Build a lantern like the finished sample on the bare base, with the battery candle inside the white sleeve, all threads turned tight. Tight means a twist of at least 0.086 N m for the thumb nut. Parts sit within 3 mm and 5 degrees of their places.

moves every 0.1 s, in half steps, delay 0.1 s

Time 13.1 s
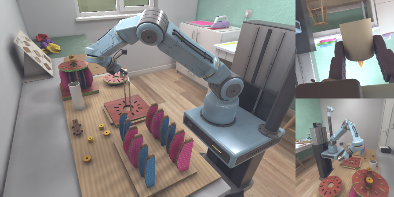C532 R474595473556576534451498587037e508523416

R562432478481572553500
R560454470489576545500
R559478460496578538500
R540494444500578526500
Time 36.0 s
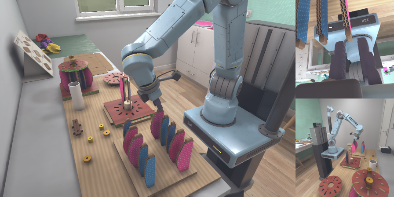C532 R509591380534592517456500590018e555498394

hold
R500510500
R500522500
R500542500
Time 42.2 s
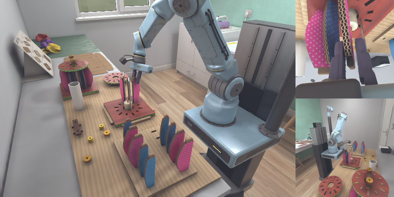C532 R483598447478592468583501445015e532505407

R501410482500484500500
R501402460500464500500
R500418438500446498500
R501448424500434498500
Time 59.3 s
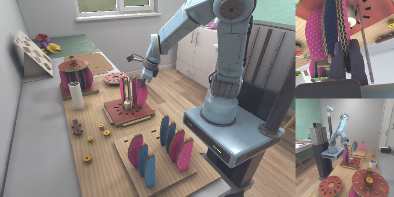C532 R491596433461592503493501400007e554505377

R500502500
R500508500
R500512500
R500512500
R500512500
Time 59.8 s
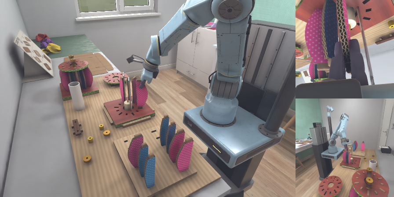C532 R491598433461592503493501400007e552506378

R500514500
R500512500498500500500
R500508500
R500504500
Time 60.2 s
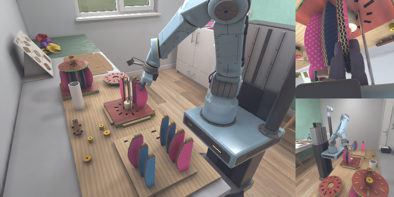C532 R491601433461592503494500400007e550506378

hold
hold
R500500500500500500507
hold
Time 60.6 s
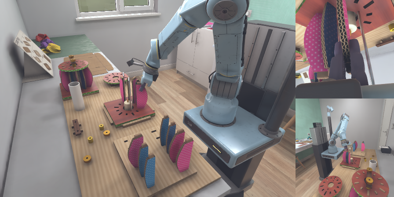C532 R491601433461592503494500400008e550506378

hold
hold
hold
R500496502
R500492504
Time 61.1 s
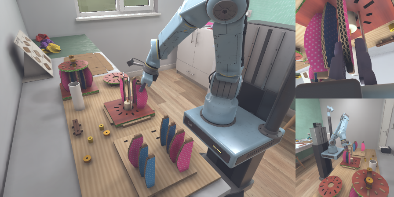C532 R491601433461592503494500400014e550506378

R500486504
R500476502
R500452498
R498430496500496500500
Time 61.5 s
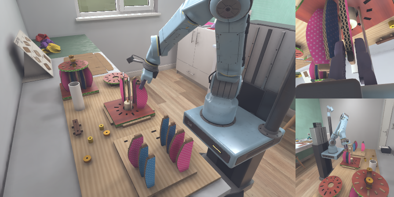C532 R491594433461592502494500400014e555504378

R495434486500480500500
R492452473500462500500
R489474459500444500500
R485492449500432500503
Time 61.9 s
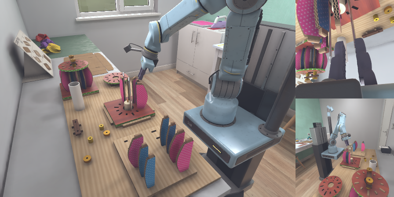C532 R490584428461592492521500402014e564498385

R485498445500428500500
R489500445500426500500
R493500445500426500500
R496500444498424500500
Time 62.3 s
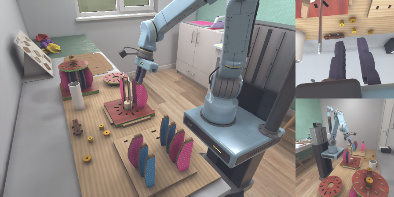C532 R487584416472592473570501429017e564494400

R500500444498424500500
R502500444500424500500
R503500446500426500503
R508500444500424500503
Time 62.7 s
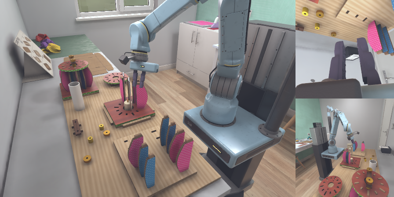C532 R487583403491592462598501479020e559494402

R511500447500424500500
R515500449500426500500
R519502451500424500500
R523500453500426500500
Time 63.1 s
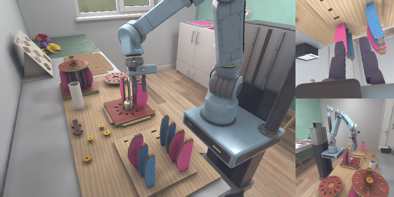C532 R490584392513592464593501536020e554496400

R527500456500426500500
R529500458500426498500
R532500462500426498500e497506480
R536500462500424500500e505504482
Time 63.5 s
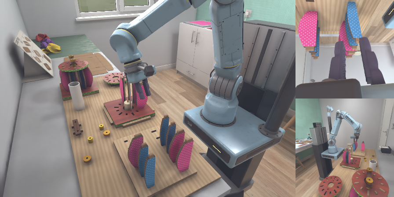C532 R497583382531592478558500581020e553498397

R538500464500424500500e509502489
R540500470500426500500e511500491
R542500473500424500500e517498491
R544502475500426500500
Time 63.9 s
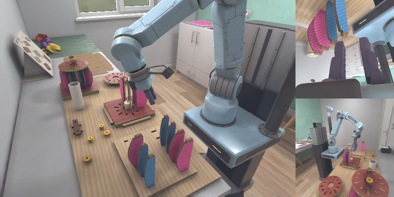C532 R506583375538592499504500600020e555497394

R539518478500430500500
R535534482500438500500
R525534488500456498500
R514526493500476500500
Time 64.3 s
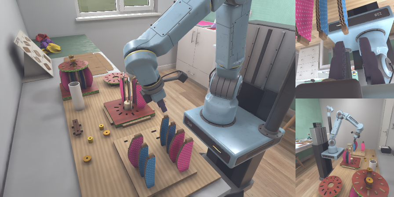C532 R513589371535592516459500591020e557498392

R506514498
R502504498
hold
R500500500
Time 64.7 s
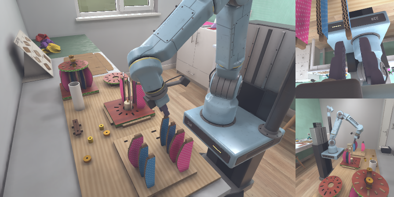C532 R514591371534592517456500590020e557498391

R500502500
R500510500
R500522500
R500542500
R498556500
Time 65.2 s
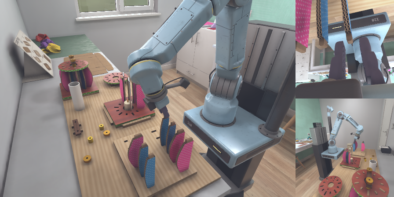C532 R514594371534592517456500590020e556500389

R498548502
R500530502500500500494
R500512504
R498504504500500500487
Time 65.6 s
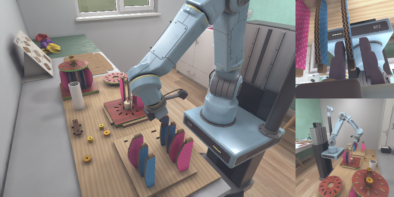C532 R514603371534592517456500590018e552502385

hold
hold
R500500500
R500498500500500500497
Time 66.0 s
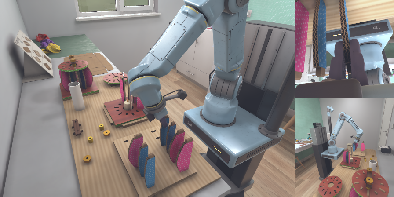C532 R513603372534592517456500590007e552502385

R500488500
R500474500
R498456504500496500500
R495448510500490500500
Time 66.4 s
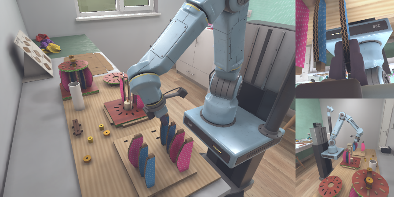C532 R513599372534592517455500590007e554500388

R488462527500472500500
R481484547500450500500
R472496560500434500500
R469500570500426500500
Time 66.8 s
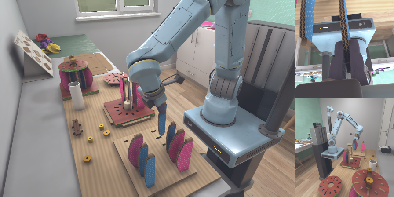C532 R510593379528592526432500574007e556498394

R465502574500422500500
R465500572500422500500
R465500572502422500500
R465500570502422500500
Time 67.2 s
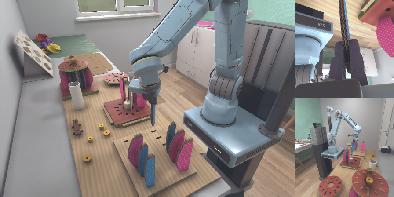C532 R503593395509592538403500523007e558495401

R465500570500420500500
R466498568500422502500
R466498568500422502500
R468500564500424500500
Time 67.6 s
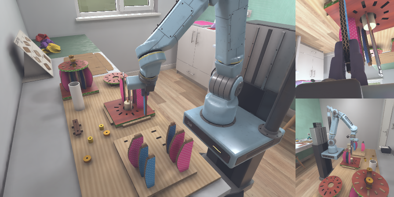C532 R495593411485592536407499463007e562492410

R470504562500426500500
R472508556500432500500
R479516541500452500500
R489520521500474500500
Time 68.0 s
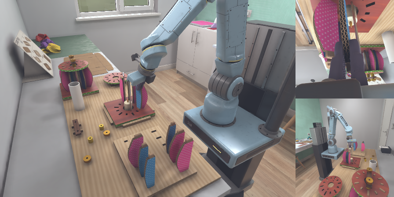C532 R489594424469592524438500421007e563491416

R495514508500488500500
hold
hold
hold
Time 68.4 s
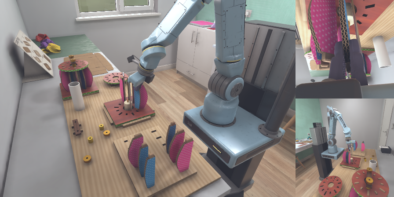C532 R488596425467592522445500417007e562492416

R500504500
R500508500498502500500
R500512498
R500512498
R500514500
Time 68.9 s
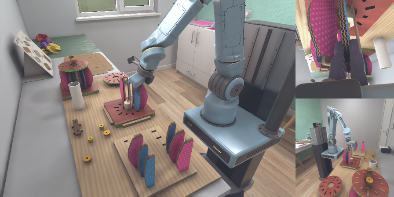C532 R488598425467592521444499417007e560492415

R500514502
R500512500
R502508500e495502488
hold
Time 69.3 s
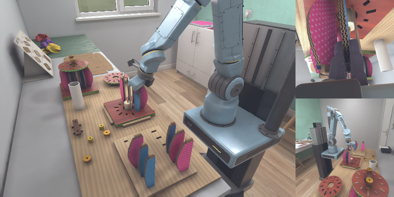C532 R488601425467592521444499417007e558493414

hold
hold
hold
R500502500500500500508
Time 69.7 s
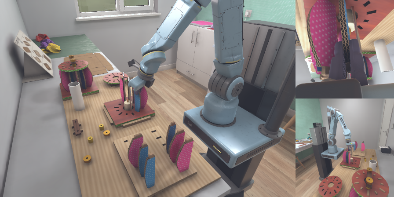C532 R488601425467592521444499417007e558493413

hold
hold
hold
R500498500
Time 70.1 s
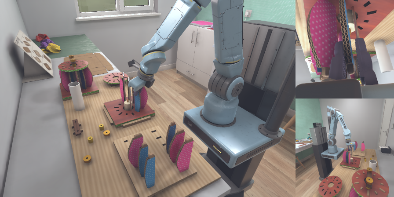C532 R488601425467592521444499417015e558493413

R502494502
R502488504
R502480502
R500462496500502500500
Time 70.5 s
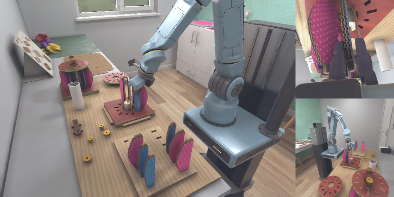C532 R488599426467592521444499417015e560492415

R503436492500508500500
R512430477500524500500
R523442455500544500500
R530464436500562500500
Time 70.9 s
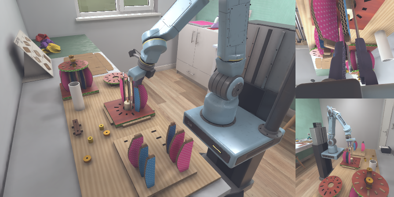C532 R490587422470592525434499425015e570490418

R537486426500572498500
R539498420502576498503
R539500420502576500500
R539500420500578500500
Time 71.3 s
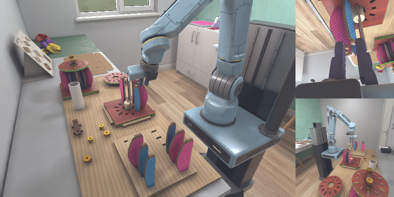C532 R498583406487592537405499470018e567491411

R539502418500578498500
R539502418500578498500
R541502416500578500500
R542500414500578500500
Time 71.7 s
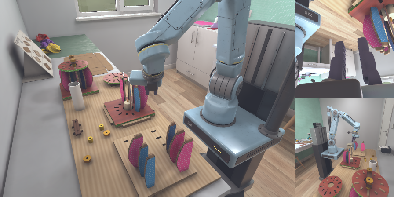C532 R507583388510592537404499529018e561494401

R540500414500578500500
R537510418498576500500
R535528420498572500500
R526536438500556498500
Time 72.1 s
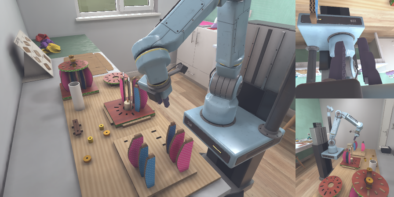C532 R515585369529592525436499577018e559497394

R515532461500534498500
R505522484498518500500
R502510496
hold
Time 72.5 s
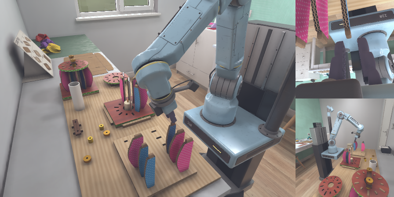C532 R518591361535592517456500590018e557498390

R500500500
hold
R500506500
R500516500
R500532500
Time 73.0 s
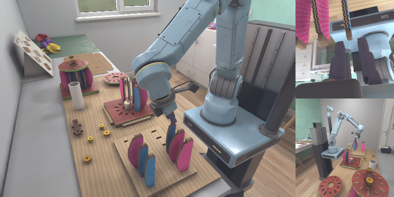C532 R519592361535592517456500590018e556499390

R500550502
R500552502
R498538500
R498520502500500502496
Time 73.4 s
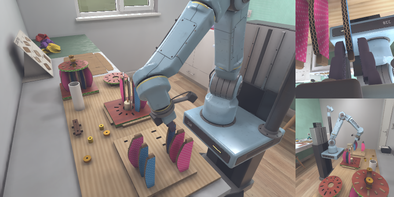C532 R519602361535592517456500590018e553502385

R498508506
R498502504500500500490
hold
R500500500
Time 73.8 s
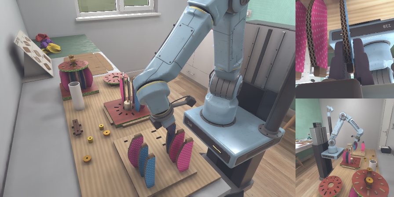C532 R518604362534592517456500590008e552502385

R500500500500500500497
R500494500
R500482500e512494503
R500466502
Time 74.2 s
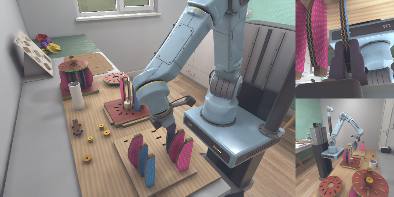C532 R518603362534592517456500590007e553502385

R498450502500502500500
R479452509500508500500
R453472521500516500500
R426490535500524500500
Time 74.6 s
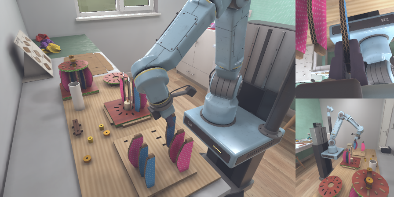C532 R515593364535592516460500591007e554500389

R409498550500530500500
R400500562500534500500
R403502568500534500500
R409500576500534500500
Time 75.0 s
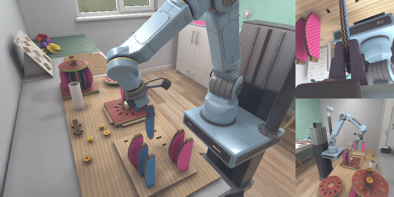C532 R495593375538592507482500598007e541504391

R415500583500536500500
R422500591500536500500
R432502596500534500500
R441500600500534500500e452524533
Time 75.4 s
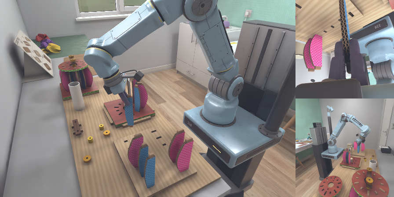C532 R477592394538592497509500600007e528510397

R447500607500536500500
R457500607500536502500
R465500614500534502500
R473504612500534500500
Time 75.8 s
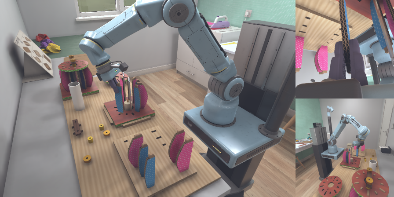C532 R466592418536592487535500594007e519514407

R481508603500532500500
R489512581500524500500
R495518552500516500500
R499518522
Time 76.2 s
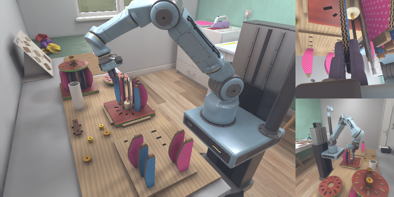C532 R462594439533592479554500584007e513518416

R501508508502502500500
R500502502
hold
hold
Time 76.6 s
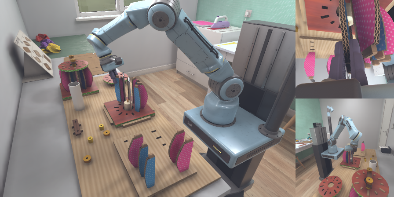C532 R462596440532592479556500583007e513518417

R500504500
R498508500500498502500
R498512500
R500512500
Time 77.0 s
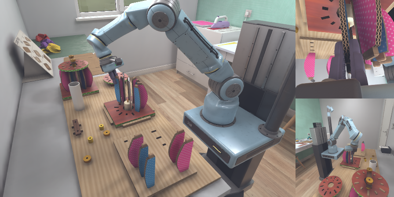C532 R462598440531593479555500584007e512519416

R502514500
R500514500
R500512498
R500508500
